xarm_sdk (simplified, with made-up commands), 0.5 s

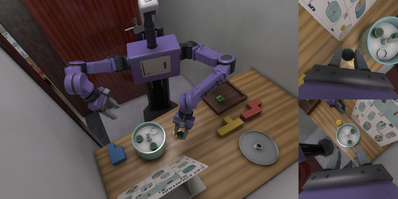R 535 -238 374, 11 42 -90, 97 -25 1, 48. L 604 46 153, 34 -26 -91, -61 -79 0, 38. Base. Camera 976 -56 983, -61 -3 -79, 14 98 -14
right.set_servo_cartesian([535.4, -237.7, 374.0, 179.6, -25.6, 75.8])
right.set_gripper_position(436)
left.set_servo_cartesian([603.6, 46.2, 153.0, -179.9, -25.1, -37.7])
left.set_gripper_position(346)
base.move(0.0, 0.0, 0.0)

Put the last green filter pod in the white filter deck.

right.set_servo_cartesian([535.4, -237.7, 374.2, 179.6, -25.6, 75.8])
left.set_servo_cartesian([536.2, -64.3, 167.8, -179.8, -25.1, -38.5])
left.set_gripper_position(293)
